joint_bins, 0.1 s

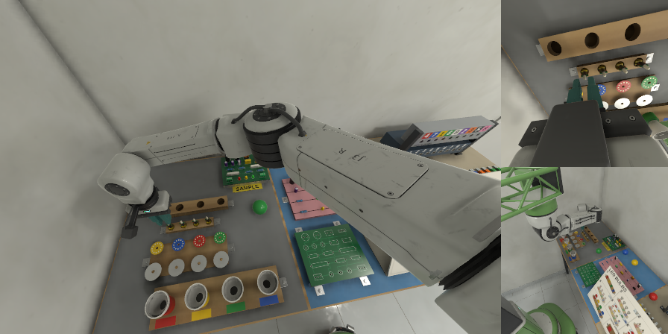R joints 9 76 -102 61 -97 73 -101, 849 249 81, 0 0 -100, -41 -91 0, 15. Torso joints 539. Base. Camera 506 153 616, 53 -35 -77, -55 -83 0

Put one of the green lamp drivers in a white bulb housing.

128 128 128 128 128 128 128 40 128 128 128 128
